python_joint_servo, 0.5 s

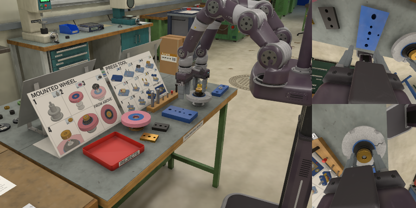R joints -7 38 32 90 1 20 112, 444 -139 103, 0 1 -100, -96 27 0, 50. L joints -17 43 17 92 -1 29 11, 467 69 143, 0 1 -100, -11 -99 -1, 62. Torso joints 850. Base. Camera 31 1370 711, 38 -83 -42, -91 -42 0
right.servo_j([-0.125, 0.668, 0.550, 1.576, 0.023, 0.342, 1.948])
right.gripper.move(0.050)
left.servo_j([-0.293, 0.751, 0.294, 1.598, -0.016, 0.503, 0.198])
left.gripper.move(0.062)
torso.move(0.850)
base.move(0.000, 0.000, 0.000)

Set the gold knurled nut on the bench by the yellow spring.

right.servo_j([-0.126, 0.673, 0.546, 1.575, 0.017, 0.341, 2.830])
right.gripper.move(0.014)
left.servo_j([-0.293, 0.752, 0.293, 1.596, -0.015, 0.504, 0.197])
